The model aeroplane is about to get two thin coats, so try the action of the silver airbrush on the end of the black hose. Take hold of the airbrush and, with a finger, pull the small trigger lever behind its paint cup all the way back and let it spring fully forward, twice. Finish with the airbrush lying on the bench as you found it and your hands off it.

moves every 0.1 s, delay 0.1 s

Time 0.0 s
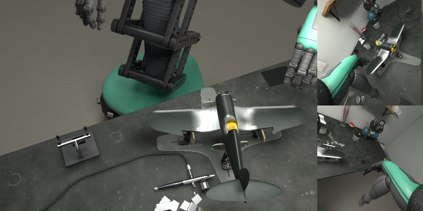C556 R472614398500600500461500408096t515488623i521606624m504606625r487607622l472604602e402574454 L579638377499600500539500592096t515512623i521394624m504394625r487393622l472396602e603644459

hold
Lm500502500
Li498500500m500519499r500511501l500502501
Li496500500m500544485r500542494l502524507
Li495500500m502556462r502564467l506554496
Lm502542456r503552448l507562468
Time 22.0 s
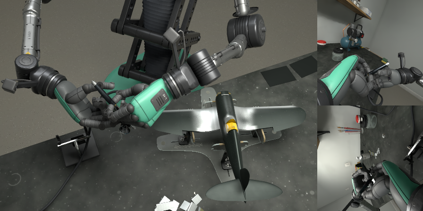C556 R475637347595468496521571433041t515509625i514586625m506543574r490541566l478539560e413635451 L471641348414547518529517594000t520465606i519446606m506455563r490457555l478458550e563659426

R503490504t500500499
R502489504
R501488504i503493500
R499486504i503491500
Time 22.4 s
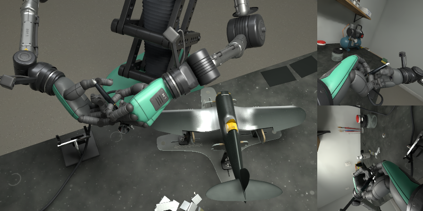C556 R474636348595468496521571433044t515509624i513592625m506543574r490541566l478539560e412635452 L471640348414547518529517594000t520465606i519446606m506455563r489457555l478458550e563659426

R498486504i504487501
R497486504i504483501
R498488503i505481501
R499490502i505478501
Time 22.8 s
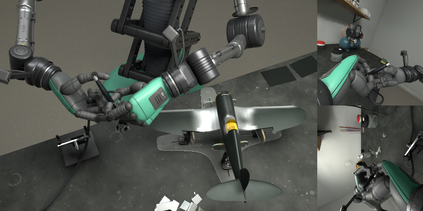C556 R472632350595468497522571434046t515509624i513597624m506543574r490541566l478539560e409634453 L470639348414547519530518594000t520465606i519446606m506455563r489457556l478458550e563659426

Ri505474501
Ri506471501
Ri506469500
Ri506467500 Lt503479488i504517488
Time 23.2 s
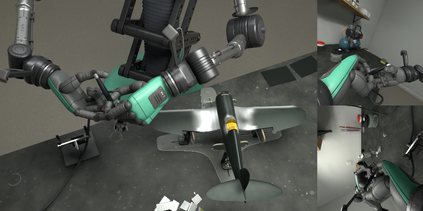C556 R472632350595468497522572434046t515509624i514596624m506543574r490541566l478539560e409634453 L470639349414547518530518594000t519465606i519446606m506455563r489457556l478458551e563659426

Ri505465499
Ri505464498 Lt501478486i504517489
Ri505463497
R501493500i505463497
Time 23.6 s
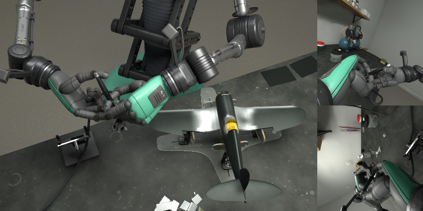C556 R472632350595468497522572434044t515509624i515593625m506543574r490541566l478539560e409634453 L470639349414547518530518594000t519465606i519446606m506455563r489457556l478458551e563659426

R502498498i504462496
R503502496
R503505495t501501501
R501506496t501502501
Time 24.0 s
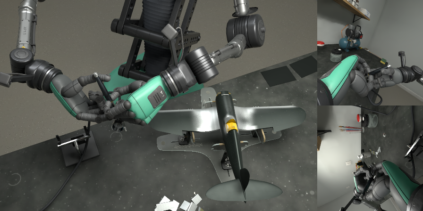C556 R473634349594467498523571434040t514508624i517582625m506543574r490541566l478539560e411634452 L470639349414547519530518594000t519465606i519446606m506455563r489457556l478458551e563659426

R499507497t502503501
R498508498i501479495
R495508498t503503500i501483496
R493508498t503504500i500487497
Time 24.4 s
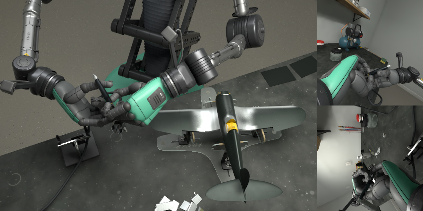C556 R474638347594466498524570433034t514508625i517571624m506543574r490541566l478539560e415635451 L470640349414547519530517594000t519465606i519446607m506455563r490457556l478458551e563659426

R491509499t503503500i500490498
R489509500t503503500i500493499 Lt502480487i504519486
R488509500t503502500i500496500
R488508500i500498500
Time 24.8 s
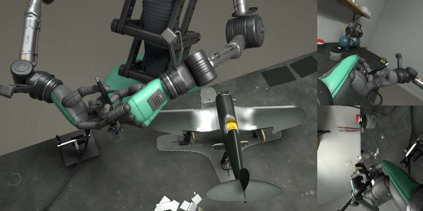C556 R472640347594466499524570432033t515510625i516572625m506543574r490541566l478539560e415635450 L470641349414547520530517594000t518464606i519445608m506455563r490457556l478458551e563659426

R488508500i500499499 Li504520484
R488508501i500501499
Rt501500500i500502499 Lt503482489i505520482
Rt499499500i500501499
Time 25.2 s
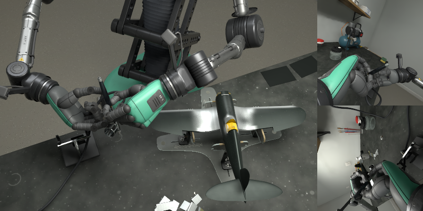C556 R468642347594466498524570432033t517511625i516575625m506543574r490541566l478539560e415635451 L470641348414547520530516594000t517463605i519445608m506455563r490457556l478458551e563659426

Rt498498500i499507500
Ri499508500
hold
hold
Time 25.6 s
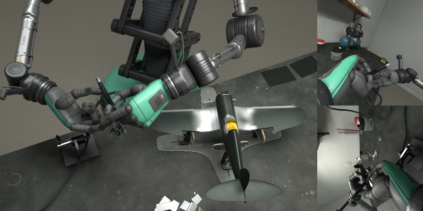C556 R468642347594467498523570433039t515510625i515583625m506543574r490541566l478539560e415635451 L470641348414547519530517594000t517464605i519445607m506455563r490457556l478458551e563659426

R499501501
hold
hold
hold
R491505503498501502500
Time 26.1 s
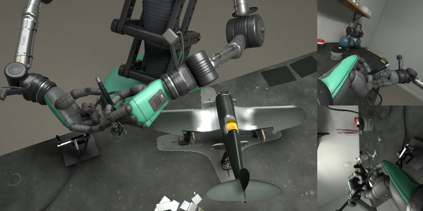C556 R468643347594467498523570433039t515509625i515584625m506543574r490541566l478539560e414635451 L470641348414547519530516594000t517464605i519446607m506455563r490457556l478458551e563659426

R482508506495501504500 L500499499
R483503511495500509500 L500501494500498496500
R491493514495499514500 L500503488501495492500t504481490
R499486516496498517500 L500504482501493489500
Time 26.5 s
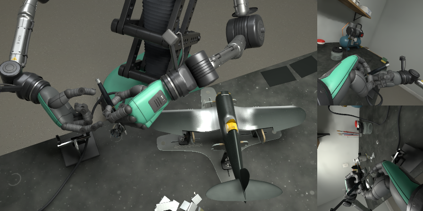C556 R462645350597476499516568429039t515509625i515584625m506543574r490541566l478539560e407636455 L470642346415550518529515595000t517464605i519446607m506455563r490457556l478458551e562658424

R503483517497497518500 L500506478502492487500
R504483517497497518500 L500506475502491486500
R503483517497497518500 L500507473502491485500
R504483517497497518500 L500507474502491484500
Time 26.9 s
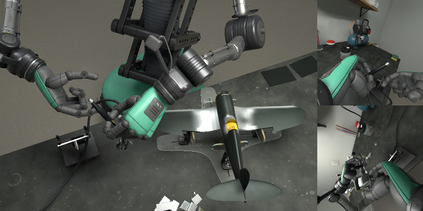C556 R463639357600502503501566425039t515509625i515584625m506543574r490541566l478539560e397628459 L471645336424564510519507598000t519465606i519446607m506455563r490457556l478458551e559652416

R504482516497497518500 L500508474502490484500
R504482517497497518500 L502508476502490484500
R504483517497497518500 L505509478502490485500
R504484516497497517500 L510511482501491485500
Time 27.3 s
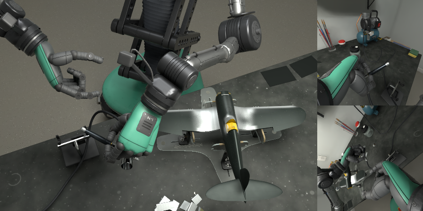C556 R464633364596529506486561422039t515509625i515584625m506543574r490541566l478539560e390618461 L472650325440580504507500600000t519465606i519446607m506455563r490457556l478458551e552645409

R504485514497497516500 L515514485501491484500
R504488511498498513500 L521516489502490484500
R503491509499498509500 L526518493502490485500
R502495505499499505500 L532521497502491485500
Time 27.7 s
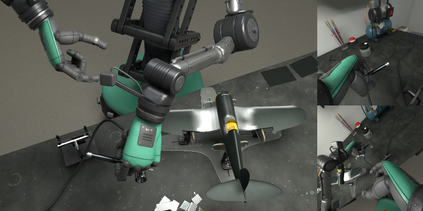C556 R466628370587548507477554419039t515509625i515584625m506543574r490541566l478539560e389611461 L480657319460592499493497600000t519465606i519446607m506455563r490457556l478458551e551641406

L537523500502491484500
L539524503502491484500
L540525504502491484500
L540527504502491485500
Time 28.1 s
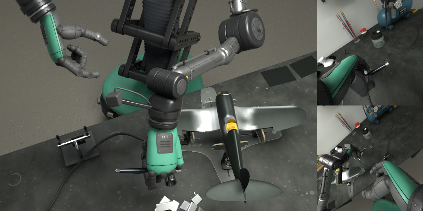C556 R466627371586551507475553419039t515509625i515584625m506543574r490541566l478539560e389610461 L496667319482598498479498598000t519465606i519446607m506455563r490457556l478458551e556642408

L538527503502492486500
L529530503502494490500
L519530501501497494500e507504505
L510525501500499497500e505503504
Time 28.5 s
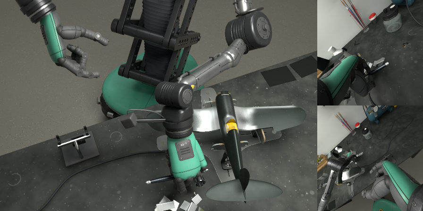C556 R466627371586551507476553419039t515509625i515584625m506543574r490541566l478539560e389610460 L511680321499600500468499595000t519465606i519446607m506455563r490457556l478458551e560644410

L505516501
L502508501
Lt502481490
hold
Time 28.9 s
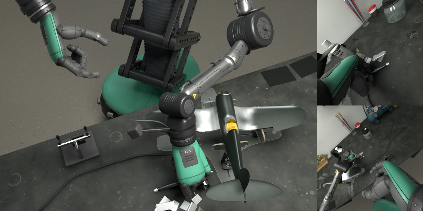C556 R466627371586551507476553419039t515509625i515584625m506543574r490541566l478539560e389610461 L513686321500600500468500595000t519465605i519446607m506455563r490457556l478458551e560645411

hold
hold
R500499501
R500498501 Lt502481492i505519484
R500498500
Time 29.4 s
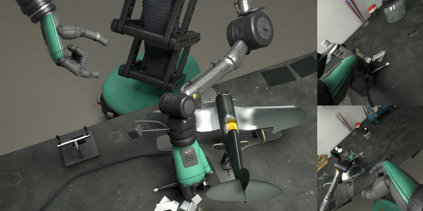C556 R466627371586551507476553419039t515509625i515584625m506543574r490541566l478539560e388610461 L513686321500600500468500595000t519465605i519446607m506455563r490457556l478458551e560645411

hold
hold
hold
Lt501490496i503511492
L500501500t500500499i500501500
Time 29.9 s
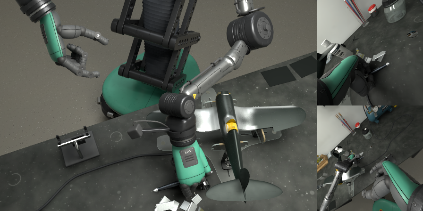C556 R466627371586551507476553419039t515509625i515584625m506543574r490541566l478539560e389610461 L513686321500600500468500595000t519465605i519446607m506455563r490457556l478458551e560645411

Lt500501500i500499500
Lt500502500
Lt500502500i500499499
Lt500503500i500498499
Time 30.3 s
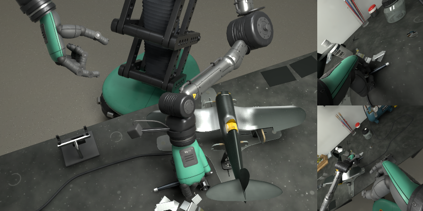C556 R466627371586551507476553419039t515509625i515584625m506543574r490541566l478539560e389610461 L513686321500600500468500595003t519467605i519444607m506455563r490457556l478458551e560645411

Lt499508500i499489500m500501504r500502503l501502503
Lt498510501i498487501m500502507r500501503l500501503
Lt498509501i498488501m500502507r500502507l500501503
Lt498506502i498492501m500500506r500500504l501502506
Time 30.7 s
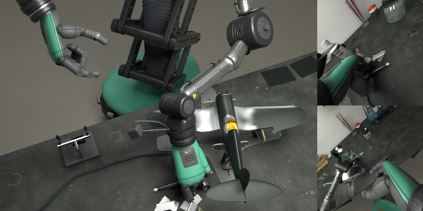C556 R466627371586551507476553419039t515509625i515584625m506543574r490541566l478539560e389610461 L513686321500600500468500595017t517476606i517432607m506457569r490458560l478459553e560645411

L500497500t499501501i500498501m500500505r500501507l501502506
L499490500t500493499i501507499m500500502r500501503l501501504
L499481500t502484495i503516494m500500498r500500499l500499499
L498473500t502478491i504521489m500500497r500500497l501500497
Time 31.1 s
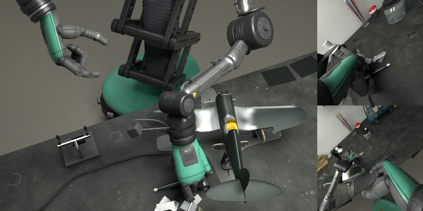C556 R466627371586551507476553419039t515509625i515584625m506543574r490541566l478539560e389610460 L513682321500600500468500595010t517471605i518437606m506457572r490459565l478461558e560644410

L496466499t500503501i499497502m500500502r500500502l500500501
L493460498t499509504m500500502r500501503l500500502
L490459498m500500502r500500502l500500502
L487461498m500500501r500500501l501500501
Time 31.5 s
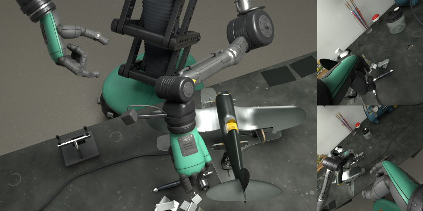C556 R466627371586551507476553419039t515509625i515584625m506543574r490541566l478539560e389610461 L510667320500600499468501595011t517472606i517435607m506457573r490460566l478461559e558640406

L487466498
L490472498
L494481499
L497492500
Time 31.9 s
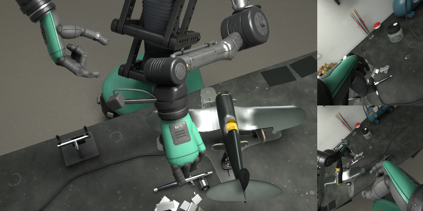C556 R466627371586551507476553419039t515509625i515584625m506543574r490541566l478539560e389610461 L506655319500600500468500595013t517473606i517434608m506457574r490460566l479461559e553635403

hold
L500500500
hold
hold
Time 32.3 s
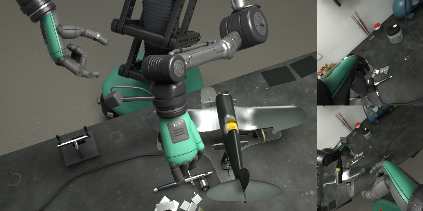C556 R466627371586551507476553419039t515509625i515584625m506543574r490541566l478539560e389610460 L506654319500600500468500595013t517473606i517434608m506457574r490460566l479461559e553635403

hold
hold
hold
hold
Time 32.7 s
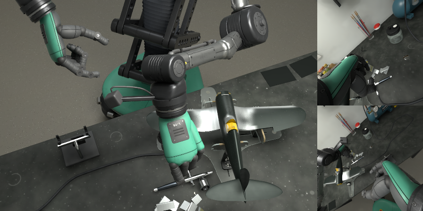C556 R466627371586551507476553419039t515509625i515584625m506543574r490541566l478539560e389610461 L506654319500600500468500595013t517473606i517434608m506457574r490460566l479461559e553635403

done
